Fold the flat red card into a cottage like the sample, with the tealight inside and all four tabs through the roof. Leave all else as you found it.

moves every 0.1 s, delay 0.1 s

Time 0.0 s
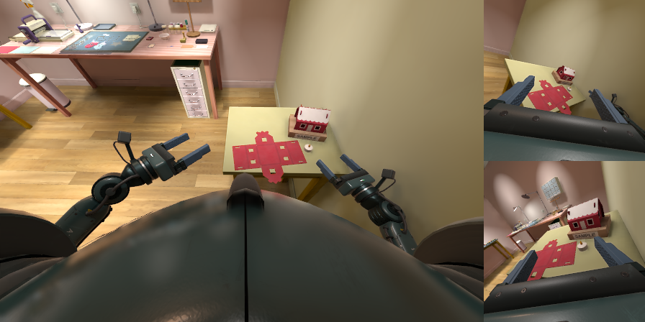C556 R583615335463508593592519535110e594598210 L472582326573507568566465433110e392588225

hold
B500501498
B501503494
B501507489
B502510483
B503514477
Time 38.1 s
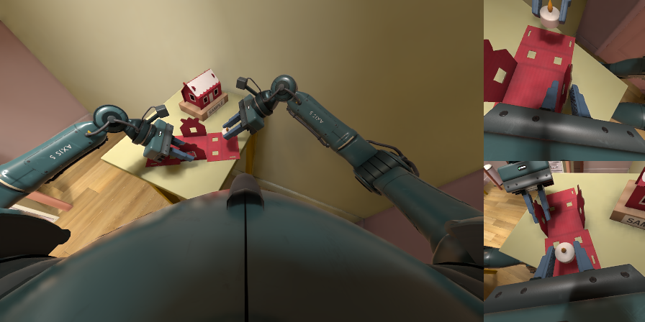C556 R488594345424564492489500599035e581577298 L464602328566575507510500401026e381567265

R455515497 L494492500
R456516496501499500500 L487484499
R463517496 L478476498
R472517497 L472472498500500499500
R485514498 L466479502501500496500
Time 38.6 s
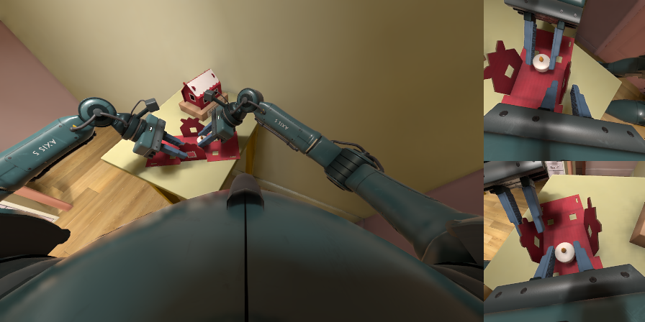C556 R466602343424564492488499599035e564579300 L458596327566575507510500401026e378563263

R495510500500501500517 L461491506501500494500
R500505501 L459503510501500491500
R500502500500500500500 L459511512501500490497
L459514512501500489500
R500500500500500499500 L460514512501500490497
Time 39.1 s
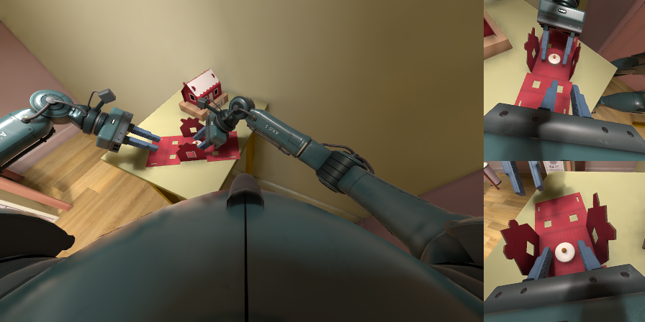C556 R461606343424564492489499599052e561580299 L438592331575565508510500401025e373556255

R502500501500500495500 L464513511501500491497
R503500501501500492500 L470511509501500492497
R504500500501500490500 L477508507501500494497
R504501500501500490500e495493505 L485506504500500496497
R502507500501500494500 L493503502500500498497
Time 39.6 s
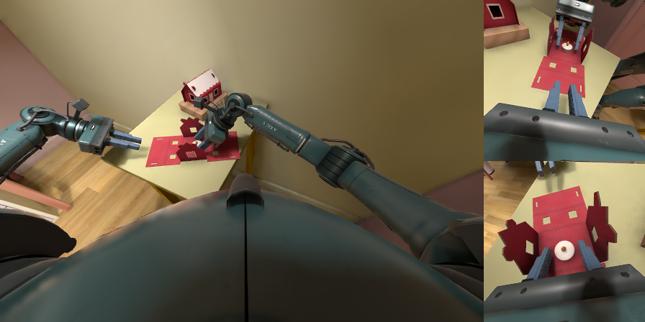C556 R463607343431572493489499599052e560577302 L420598336585552509510500401017e376562257

R500512500 L497501501500500500497
R501510500 L499500501500500501497
L500501501500500500497
L500501501
L500501501500500500497
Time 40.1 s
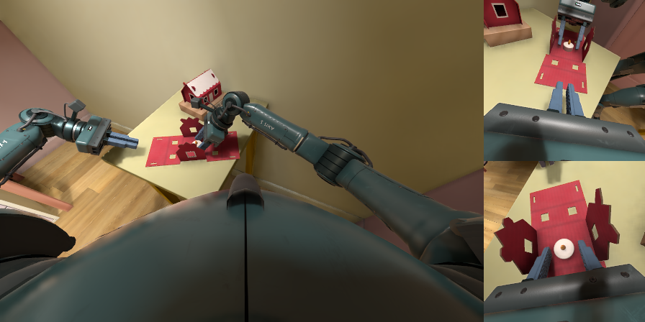C556 R463607343434575493489499599052e559576302 L418599337586550509510500400009e376563258

hold
L500500500499500500497
hold
hold
L502506502
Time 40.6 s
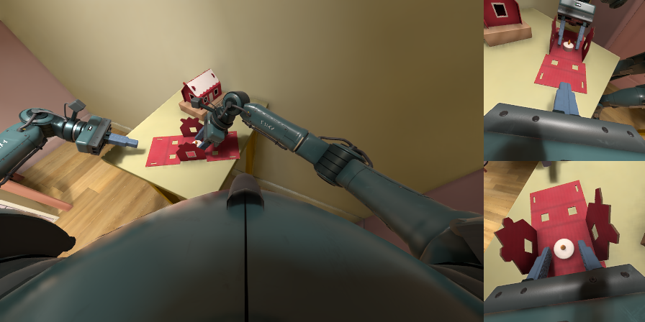C556 R463607344434574493489499599052e559576302 L418599337586550508510500400000e376563258

L505512502
L508517502
L508518502
L507516502
L507512501
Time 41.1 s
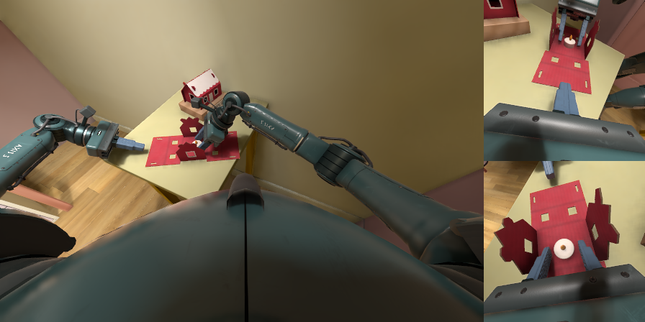C556 R463607343434574493489499599052e559576302 L421605338586550508510500400000e378566259

L507507501
L509503501
L509503501
L507501501
R500510499 L507497501
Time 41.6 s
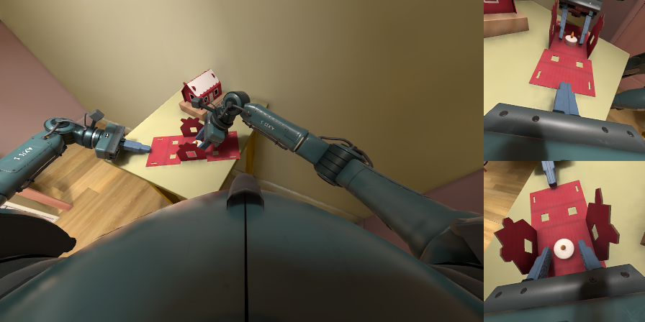C556 R463607344434575493489499599052e559576302 L424607338586550509510500401000e379568259

L507493501499501499500
L508489501
L509488501
L512487501
L514486501
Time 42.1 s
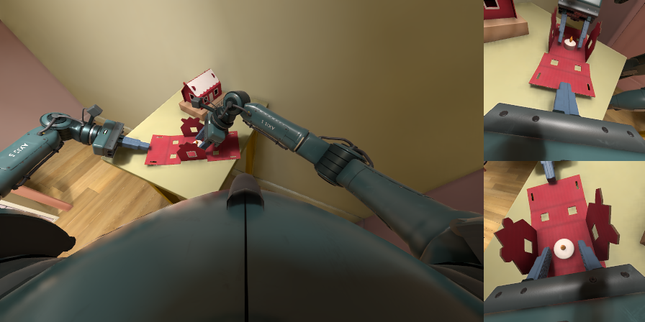C556 R463607344434575493489499599052e559576302 L425603338586551508510499401000e378566259

L517487502
L520489502
L523492502
L524495502
L523501502
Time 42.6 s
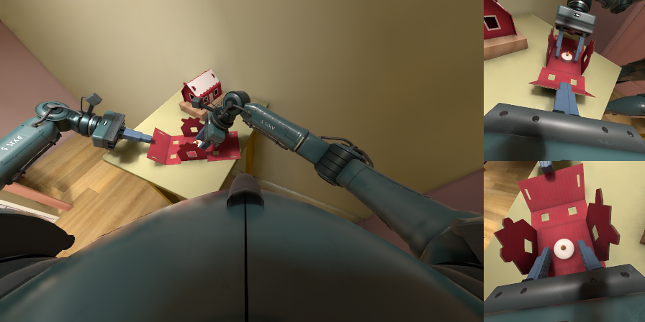C556 R463607344434575493489499599052e559576303 L431595339586551508510500401000e377564260

L522505502499500502500
L521510502499500504500
L519512502499500505500
L515511502499500505500
L511509501500500504500
